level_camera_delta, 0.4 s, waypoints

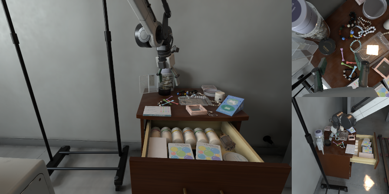R 118 214 799, 19 94 27, 81 1 -59, 90. Base. Camera 441, -1 35 94, 100 3 0

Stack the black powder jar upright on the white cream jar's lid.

R475499551504480496500 B500500500
